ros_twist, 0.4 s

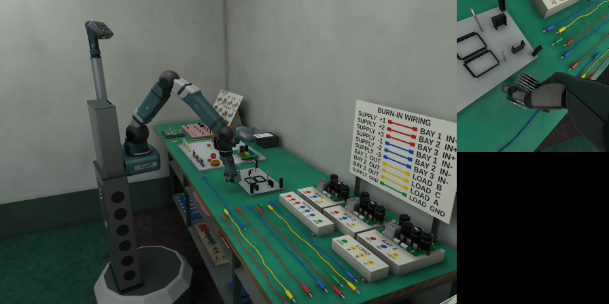R 378 -342 864, -3 61 -79, 3 -79 -61, 0, tips 77 35 109, 22 46 117, 6 36 74. Base. Camera -325 -1685 1527, 45 83 -33, 88 -48 -3

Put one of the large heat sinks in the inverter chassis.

twist: {linear: {x: -0.057, y: -0.041, z: -0.060}, angular: {x: -0.01, y: 0.00, z: -0.64}}
gripper: {position: 0.000}
thumb: {thumb_x: 0.000, thumb_y: 0.000, thumb_z: 0.000}
index: {index_x: 0.000, index_y: 0.000, index_z: 0.000}
middle: {middle_x: 0.000, middle_y: 0.000, middle_z: 0.000}
cmd_vel: {linear: {x: 0.000, y: 0.000}, angular: {z: 0.000}}
